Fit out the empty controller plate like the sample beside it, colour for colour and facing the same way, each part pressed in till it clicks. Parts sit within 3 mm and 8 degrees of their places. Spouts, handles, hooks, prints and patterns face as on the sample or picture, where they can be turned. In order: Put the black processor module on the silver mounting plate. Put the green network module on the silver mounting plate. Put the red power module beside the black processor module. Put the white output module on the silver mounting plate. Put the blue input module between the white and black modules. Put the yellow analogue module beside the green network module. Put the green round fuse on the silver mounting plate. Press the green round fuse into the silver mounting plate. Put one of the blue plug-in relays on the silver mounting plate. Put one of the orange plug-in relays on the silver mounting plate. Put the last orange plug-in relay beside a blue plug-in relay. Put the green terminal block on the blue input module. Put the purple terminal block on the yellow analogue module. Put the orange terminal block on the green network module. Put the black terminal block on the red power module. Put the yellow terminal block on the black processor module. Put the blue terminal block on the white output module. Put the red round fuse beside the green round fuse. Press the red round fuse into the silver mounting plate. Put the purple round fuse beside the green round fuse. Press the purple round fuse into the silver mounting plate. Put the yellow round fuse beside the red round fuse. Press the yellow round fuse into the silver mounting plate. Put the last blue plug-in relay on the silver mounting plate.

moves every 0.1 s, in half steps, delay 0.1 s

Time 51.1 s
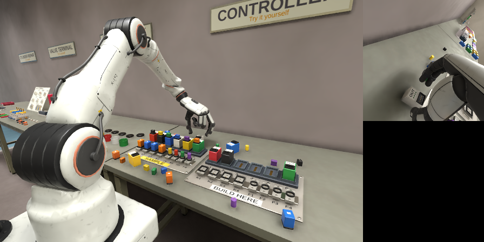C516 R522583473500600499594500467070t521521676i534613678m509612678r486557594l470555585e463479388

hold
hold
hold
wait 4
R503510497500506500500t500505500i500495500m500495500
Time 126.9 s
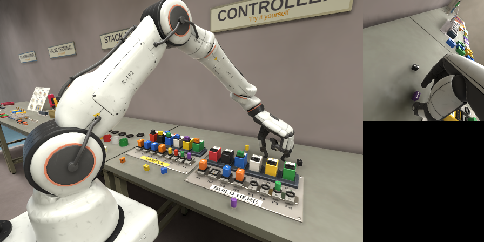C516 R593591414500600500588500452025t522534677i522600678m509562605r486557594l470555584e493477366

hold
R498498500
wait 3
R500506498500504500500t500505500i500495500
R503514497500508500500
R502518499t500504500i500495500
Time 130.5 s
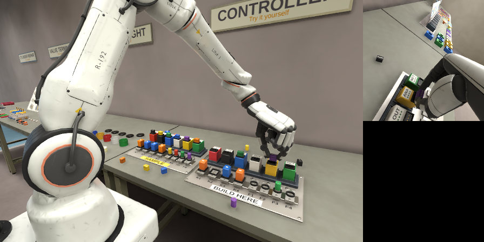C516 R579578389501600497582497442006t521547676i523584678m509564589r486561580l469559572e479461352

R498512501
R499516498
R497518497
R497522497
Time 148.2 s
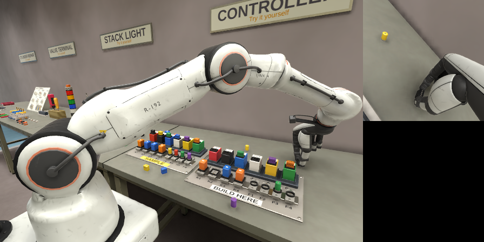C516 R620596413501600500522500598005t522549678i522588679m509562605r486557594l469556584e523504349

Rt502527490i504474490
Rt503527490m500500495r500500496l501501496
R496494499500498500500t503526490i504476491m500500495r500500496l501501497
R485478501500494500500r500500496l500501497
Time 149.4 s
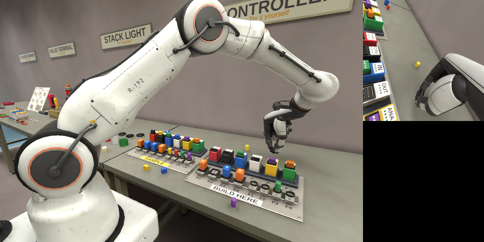C516 R587581416502600502479499598004t521550676i522587678m509563590r485560580l469559573e508481349

R399466509500460502500
R400470507499462504500
R399476509499462506500
R399482509499462504500
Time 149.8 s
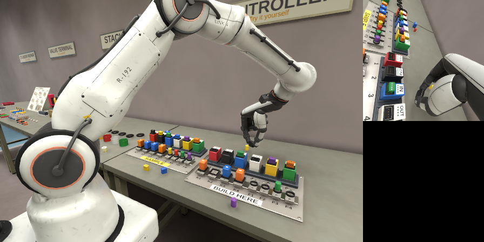C516 R568575417502600502455499589005t522550676i522587678m509564589r486561580l468559572e501474349

R401488509499462504500
R401496509499462504500
R404504508499462504500
R410510507499466504500
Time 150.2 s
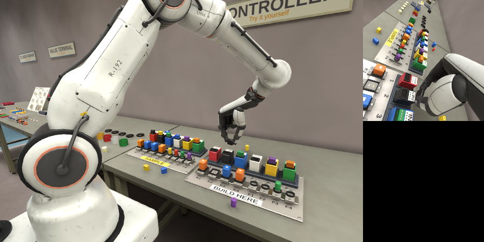C516 R544574420501600503429499570005t522550676i522587678m509564589r486561580l468559572e490467351

R424512507499472504500
R446512503499480504500
R469508501500488502500
R484504500500494502500
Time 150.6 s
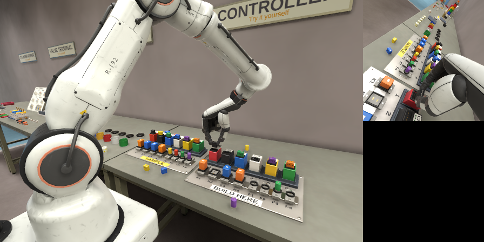C516 R533576421500600502419499559005t522550676i522587678m509564589r486561580l468559572e487466353

hold
hold
hold
R505502497499498504500
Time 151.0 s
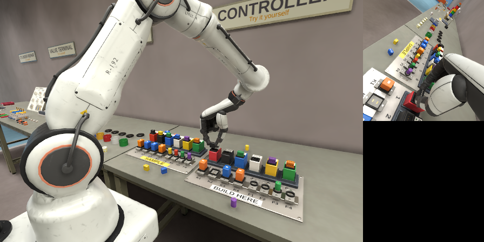C516 R532577421499600502418498557005t522550676i522587678m509564589r486561580l468559572e487466353

R509504496499496506500
R507506496
R500504498
R498506500
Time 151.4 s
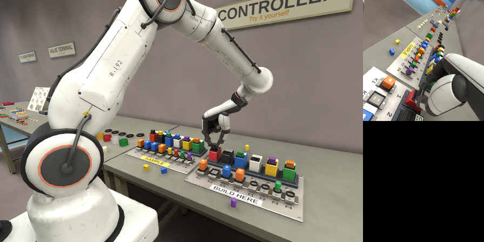C516 R533578420496600501417496556005t522550676i522587678m509564589r486561580l468559572e490468354

R498512500
R499518498
R499520498
R497524497
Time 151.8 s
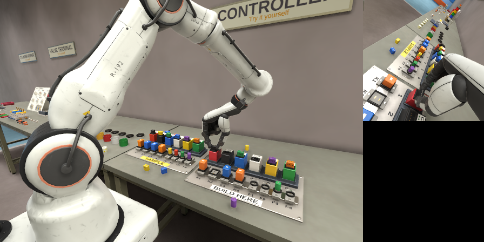C516 R533580420496600502417496556005t522549676i522587678m509564589r486561580l468559572e490469355

R497532497
hold
R497530497
hold
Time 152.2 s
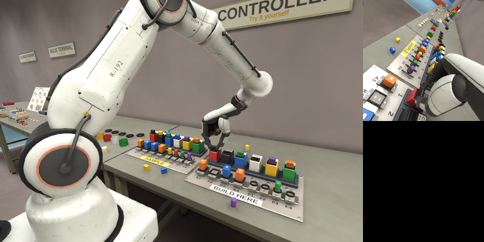C516 R533581420497600502417496556005t522549676i522586677m509564589r486561580l468559572e491469355

hold
R497518497t501513496i502488496
R497508497t500499500i500499500
R496502499i500501500
R499498498500500500500t500499500i500501500
R499498498t501499500i500502500
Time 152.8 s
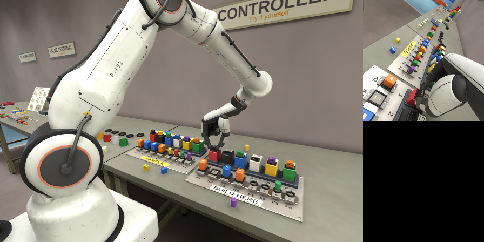C516 R533581420497600502417496556008t522547676i522588678m509564589r486561580l468559572e490469355

R497494497t501498500i500502500
R490474498t500489500i499509500m500498506r500499502l501498504
R480454497t500487500i500510500m500499505r500497509
R446458495t500491500i500507500m500498510r500499507l501497508
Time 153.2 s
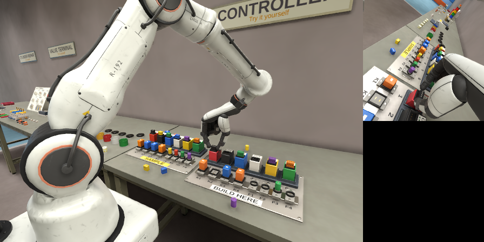C516 R531577420497600502417496556018t522539676i521594678m509563592r486560582l469558574e487466353

R412478491498502500500t500497500m499500506r500499504l500499505
R391502490499502498500m499500508r500500503l500500504
R391518490m500499505r500500503l501500502
R389528490500502500500m500499505r500500503l501500502
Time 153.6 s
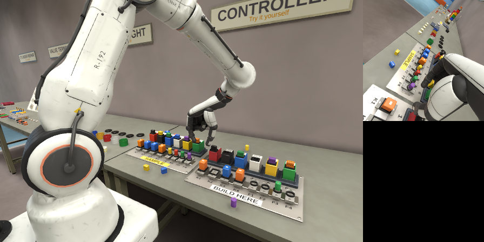C516 R516574419498600501418498557026t522534676i522599678m509562600r486558588l469556580e476459349

R391528490m500500503r500500503l501500502
R391528490500502500500l500500502
R391528490r500499502
R391528490502502500500l501499501
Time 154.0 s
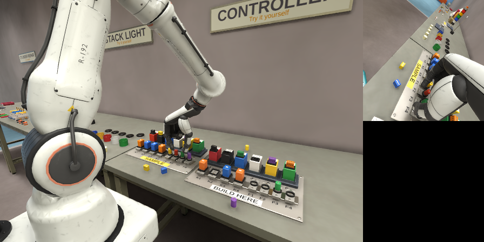C516 R489581417500600500419500558025t522534676i522599678m509561605r486558592l469556584e462454343

R394528489502502500500r500499501
R404528489500502502500
R419528493500502502500
R441524496
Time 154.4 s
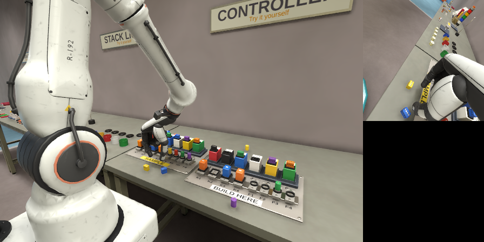C516 R469587415500600500419501559025t522534676i522599678m509561605r486557594l470555584e455452339

R464516496
R486508499
R496502499
R502498500502500500500
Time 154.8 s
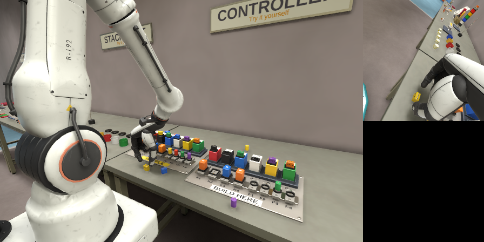C516 R460591414500600500420500560025t522534676i522599678m509561605r486557594l470555584e454452339

hold
R500500498t499502500i499499500
R500508500t499504500i499497500
R502516500500498500500t500504500
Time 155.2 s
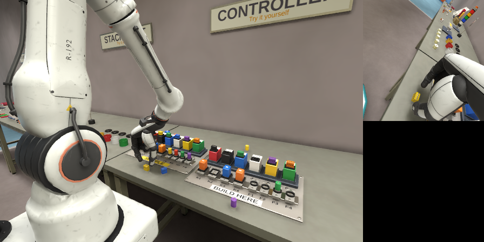C516 R460591414500600500420500560025t522534676i522599678m509561605r486557594l470555584e454452339

R502518500t500504500i500496500
R502516499t500504500i500496500
R500514498i500496500
R500512498t500503500i500495500
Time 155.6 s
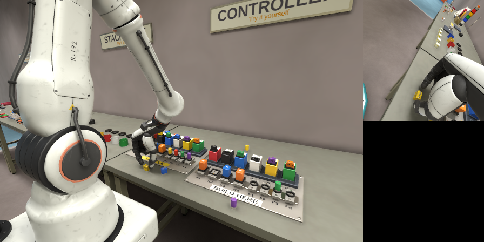C516 R461595414500600500419500559018t521540676i521596678m509561605r486557594l470555584e456452342

R500508500t500503500i500495500
Rt500503500i500495500
Rt500503500i500495500
Rt500503500i500495500
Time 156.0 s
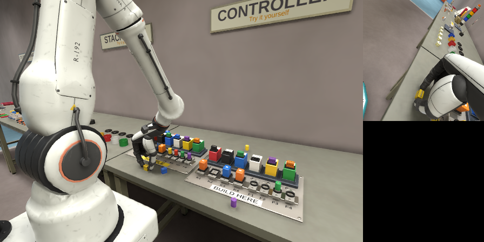C516 R461597415500600500419500559011t521543676i522590678m509561605r486557594l470555584e457453344

Rt500504500i501495500
R500500498t500499500i500499500
Rt500508498i501491497m500500498r500500498l500500499
R502496499t502518494i503481493m500499495r500500496l500500496
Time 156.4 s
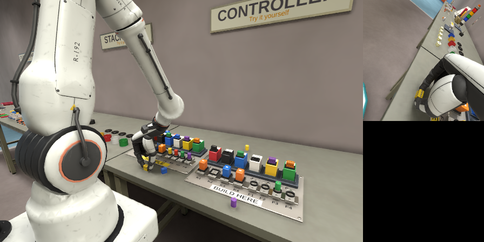C516 R461597415500600500419500559008t521545677i522586678m509562605r486557593l470555584e457453344

R513478499t502526491i504476491r500500496l501501496
R529460499m500500495r500500496l501501496
R560452498i504476491m500500495r500500496l501501496
R587456496t503524492r500501496
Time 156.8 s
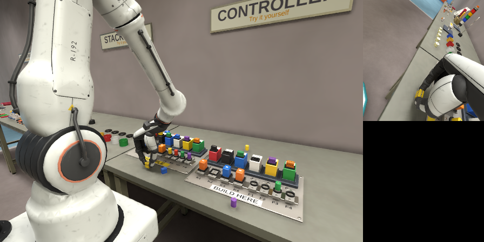C516 R465591414500600501419500559005t521547676i522584678m509562599r486557588l470556579e456452340

R603460498500498502500m500500496r500501496l500501497
R605468498m500500496r500501496l500501497
R610470497
R610470497m500500496r499501497l500501497
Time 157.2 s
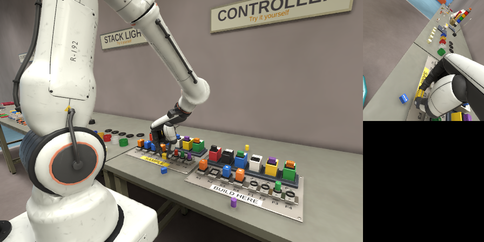C516 R484583414499600502419498558005t521547676i522584678m509562595r486558584l470557576e461453341

R608470497
R606472497500500498500m500501497r499502498l500501498
R608470497
R608470497m500502498r500502499
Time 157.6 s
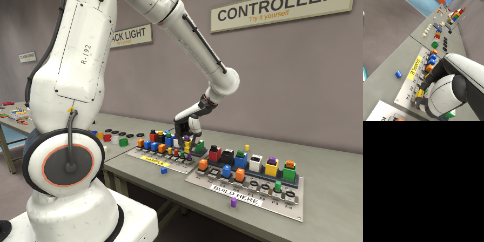C516 R507577414499600502419498558005t521547676i522584678m509562591r486559580l469559573e471456345

R609476499498498500500
R607484499
R595502498
R577520498500500498500
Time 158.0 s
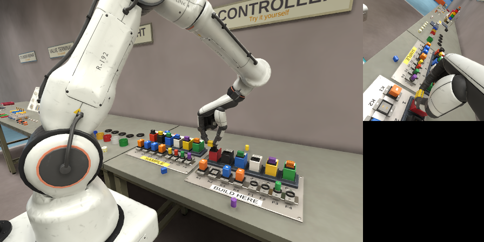C516 R531572413498600502418497558006t521547676i522584678m509564589r486560580l469559572e484463349

R550528498
R527524498
R510512500
hold
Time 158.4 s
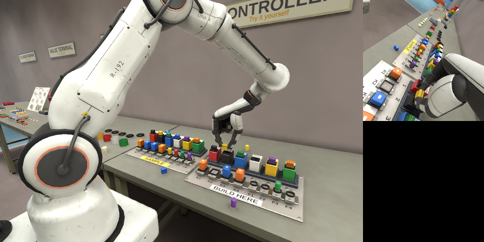C516 R543576413498600502418497558006t521547676i522584678m509564589r486560580l469559572e493469352

hold
hold
R500504498501500496500
R503508497501500494500
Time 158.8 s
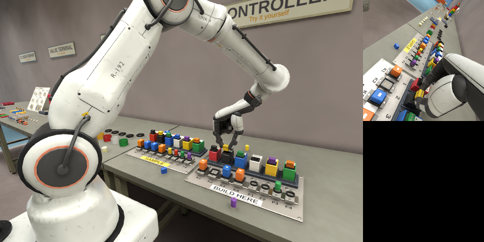C516 R543577413499600502418498558006t521547676i522584678m509564589r486560580l469559572e493470352

R500510498
R500512498
R498516500
R499520498
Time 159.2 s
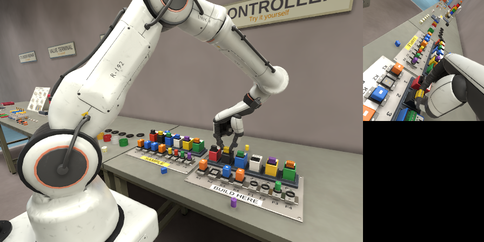C516 R544580413501600503418499558006t522547676i522584678m509564589r486560580l469559572e494470352

R497524497
R495530497
R497530497
hold
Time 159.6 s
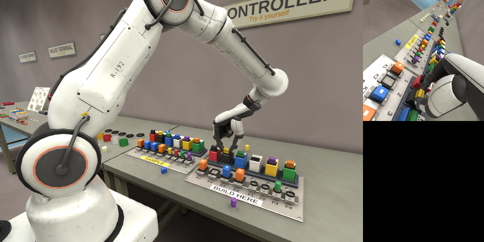C516 R544581413501600503418499558006t522547676i522584677m509564589r486560580l469559572e494470352

hold
R497518497t501512497i502488497
R497508497t500501500i500500501
R497502497t500499500i500501500
R497498497t500499500i500501500
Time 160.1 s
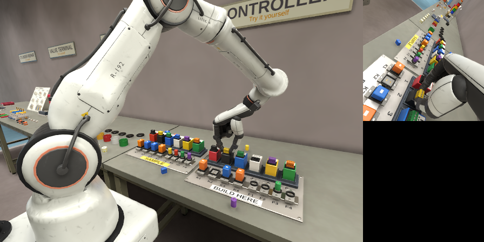C516 R544581413501600503418499558009t521545676i522585678m509564589r486560580l469559572e493470352

Rt501499499i500502499
R499494498t501498499i500502499
R499474498t500491500i499510500m500498506r500500504l501498505
R494450499t500489501i499511501m500499506r500498505l500498504
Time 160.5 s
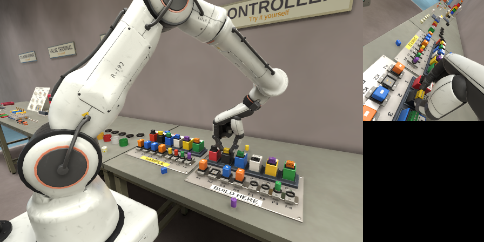C516 R544579413501600503418499558015t522541676i522590677m509563590r486560581l469558573e493469351

R470444497500506500500t500493501i499509501m499499511r500496506l501498508
R442454494500514500500m499500506r500498507l500499505
R419476493500518500500m500501505r500499506
R411498493500520502500m500500503r500501505l500500502
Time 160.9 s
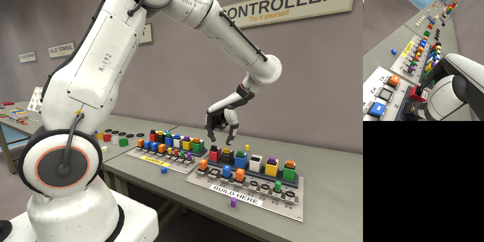C516 R533570412502600503424500564026t521534677i521599678m509562600r486557590l469556581e481461346

R409516493500520502500m500500503r500500503l501499503
R410520491500520502500m500500503r500500503l501500502
R408524490500520502500m500500503l501500502
R408524490500520502500m500500503
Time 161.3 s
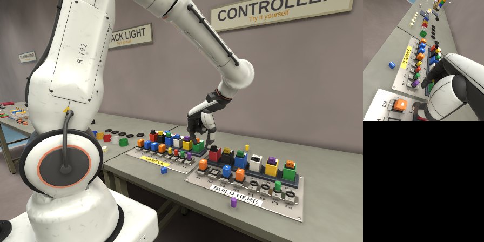C516 R513574410501600501435500576026t521534677i521599678m509562604r486557594l470556584e467454339

R412528491500520502500
R414532492500520502500
R416534492500520500500
R417536493502518500500
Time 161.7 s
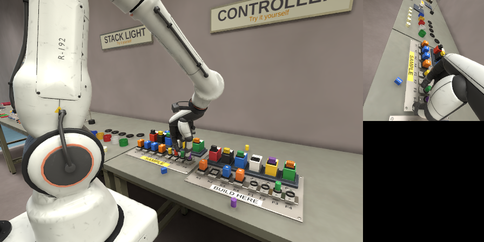C516 R496580409501600500446501584026t521534677i521599678m509562605r486557594l470556584e458451335

R428538493501514502500
R442538492501512502500
R462530495502508500500
R478522499502504500500
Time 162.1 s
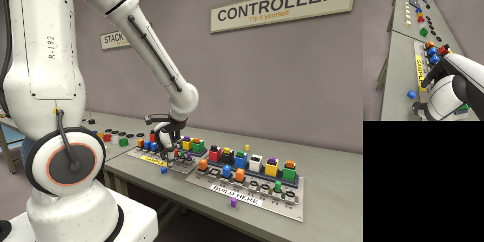C516 R482589408500600500455500589026t521534677i521599678m509562605r486557594l470556584e451450330

R492512500
hold
hold
hold
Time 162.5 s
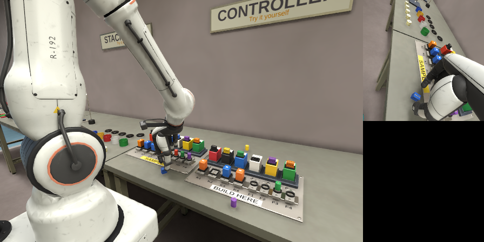C516 R480591408500600500456500590026t521534677i521599678m509562605r486557594l470556584e451450331

hold
R500500500500502500500
R502500499
R502500499500500500500
hold
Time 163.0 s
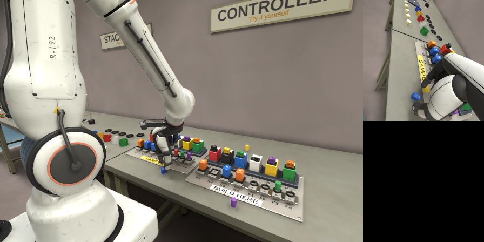C516 R480591408500600500457500590026t521534677i521599678m509562605r486557594l470556584e451450331

hold
R498508500500498500500t500505500i500494500
R496516499500496500500
R498518500t500504500i500494500
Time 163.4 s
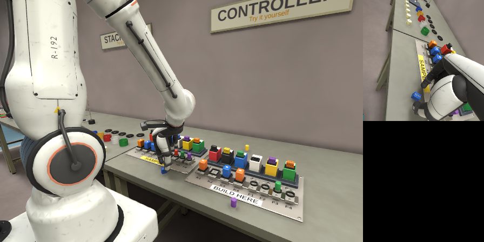C516 R480593408500600500456500590021t522536677i521596678m509562605r486557594l470556584e452451332

R500518500t500504500i500494500
R500516498i500494500
R500512498t499504500i500493500
R500506498t500504500i501493500
